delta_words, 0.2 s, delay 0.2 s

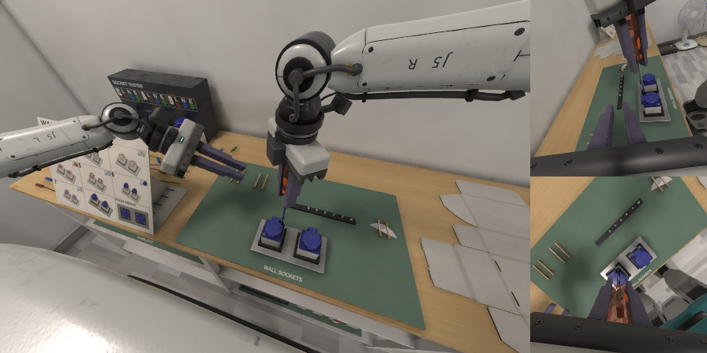R 49 325 238, -1 100 0, 35 0 -93, 25. L -67 330 322, 83 55 0, -12 19 -97, 20. Base. Camera 545, 0 74 68, 100 0 0

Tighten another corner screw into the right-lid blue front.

R left 1 ccw 37 close 25 L away 1 B500500500
